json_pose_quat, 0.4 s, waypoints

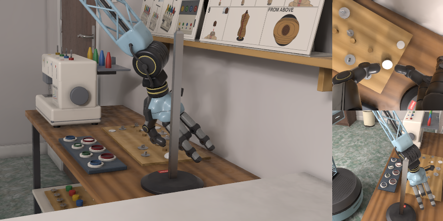R 922 -92 42, 29 17 -94, 52 -85 1, 34, tips 0 -30 158, 30 124 157, 0 27 160, -30 123 159. Camera 507 -1286 418, 31 93 -21, 95 -31 4
{"arm": {"position": [0.922, -0.092, 0.042], "rotation": [0.043, -0.948, -0.268, -0.166], "gripper": 0.034, "thumb": [0.000, -0.030, 0.158], "index": [0.030, 0.124, 0.157], "middle": [0.000, 0.027, 0.160], "ring": [-0.030, 0.123, 0.159]}}

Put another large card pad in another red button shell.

{"arm": {"position": [0.921, -0.092, 0.017], "index": [0.030, 0.125, 0.157], "ring": [-0.030, 0.125, 0.157]}}
